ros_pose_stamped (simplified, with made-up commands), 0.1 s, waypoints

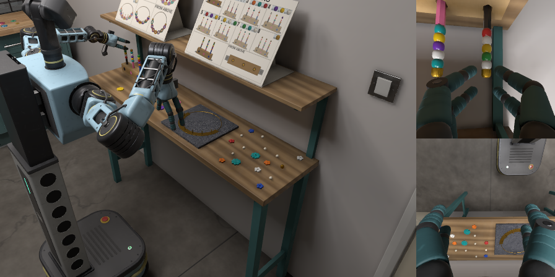R 251 -350 1071, 0 0 -100, 0 100 0, 112, tips 19 -66 131, 19 66 131, -19 66 131, -19 -66 131. L 632 553 970, 87 9 -48, -11 99 -1, 25, tips 19 20 131, 19 -20 132, -19 -21 131, -19 20 131. Base. Camera -330 -1190 1706, 55 60 -58, 74 -67 1
right_pose: {position: {x: 0.2512, y: -0.3497, z: 1.0715}, orientation: {x: -0.001, y: -1.000, z: -0.002, w: 0.002}}
right_gripper: {position: 0.1117}
right_thumb: {thumb_x: 0.0185, thumb_y: -0.0659, thumb_z: 0.1311}
right_index: {index_x: 0.0186, index_y: 0.0657, index_z: 0.1312}
right_middle: {middle_x: -0.0186, middle_y: 0.0657, middle_z: 0.1312}
right_ring: {ring_x: -0.0186, ring_y: -0.0658, ring_z: 0.1312}
left_pose: {position: {x: 0.6316, y: 0.5527, z: 0.9702}, orientation: {x: -0.048, y: 0.860, z: 0.025, w: 0.507}}
left_gripper: {position: 0.0245}
left_thumb: {thumb_x: 0.0189, thumb_y: 0.0204, thumb_z: 0.1311}
left_index: {index_x: 0.0186, index_y: -0.0203, index_z: 0.1316}
left_middle: {middle_x: -0.0186, middle_y: -0.0207, middle_z: 0.1311}
left_ring: {ring_x: -0.0186, ring_y: 0.0204, ring_z: 0.1310}
base: {forward: 0.0000, left: 0.0000, turn_left: 0.000}

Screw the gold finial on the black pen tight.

right_pose: {position: {x: 0.2505, y: -0.3494, z: 1.0717}, orientation: {x: 0.000, y: -1.000, z: 0.001, w: 0.000}}
right_ring: {ring_x: -0.0186, ring_y: -0.0657, ring_z: 0.1312}
left_pose: {position: {x: 0.6343, y: 0.5545, z: 0.9749}, orientation: {x: -0.197, y: 0.834, z: 0.112, w: 0.503}}
left_gripper: {position: 0.0248}
left_thumb: {thumb_x: 0.0190, thumb_y: 0.0211, thumb_z: 0.1306}
left_middle: {middle_x: -0.0186, middle_y: -0.0204, middle_z: 0.1314}
left_ring: {ring_x: -0.0186, ring_y: 0.0200, ring_z: 0.1306}
base: {forward: 0.0000, left: -0.0008, turn_left: 0.000}
